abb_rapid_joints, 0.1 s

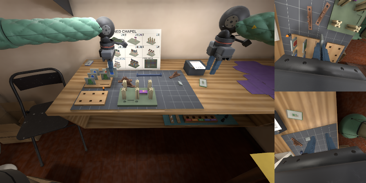R joints 103 51 -90 112 -79 97 -42, 705 -223 182, 1 -1 -100, -97 -23 0, 34. L joints 113 59 -104 118 102 -89 -20, 670 288 141, 0 1 -100, -97 -22 0, 5. Torso joints 515. Camera 144 19 463, 74 17 -65, 22 -98 0
T_ROB_R: MoveAbsJ [103.5,51.2,-89.7,112.2,-78.9,96.6,-41.6], vmax, fine, tool0;
T_ROB_R: g_MoveTo 33.8;
T_ROB_L: MoveAbsJ [112.6,59.0,-104.4,117.9,101.8,-89.2,-19.6], vmax, fine, tool0;
T_ROB_L: g_MoveTo 4.6;
Set_torso [514.6];

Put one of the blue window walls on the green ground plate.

T_ROB_R: MoveAbsJ [103.5,51.2,-89.7,112.3,-78.9,96.7,-41.6], vmax, fine, tool0;
T_ROB_L: MoveAbsJ [113.5,53.8,-103.8,117.9,104.0,-88.4,-14.8], vmax, fine, tool0;
T_ROB_L: g_MoveTo 0.1;
